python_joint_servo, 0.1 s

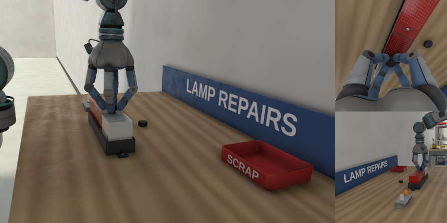R joints 39 -39 -7 123 1 64 16, 465 -111 949, 0 0 -100, 95 -30 0, 21, tips 0 -20 156, 20 0 157, 0 20 157, -20 0 157. Torso joints 527. Base. Camera 340 -815 1130, 36 90 -27, 93 -36 5
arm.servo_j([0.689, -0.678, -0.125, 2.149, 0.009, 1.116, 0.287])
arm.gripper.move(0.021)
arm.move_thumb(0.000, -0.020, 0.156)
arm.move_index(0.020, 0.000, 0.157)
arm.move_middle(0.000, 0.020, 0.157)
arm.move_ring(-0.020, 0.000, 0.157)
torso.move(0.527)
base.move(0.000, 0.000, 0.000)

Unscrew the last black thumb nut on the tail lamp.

arm.servo_j([0.754, -0.768, -0.103, 2.117, 0.005, 1.124, -0.215])
arm.gripper.move(0.006)
arm.move_thumb(0.000, -0.003, 0.147)
arm.move_index(-0.008, 0.000, 0.140)
arm.move_middle(0.000, -0.008, 0.140)
arm.move_ring(0.008, 0.000, 0.140)
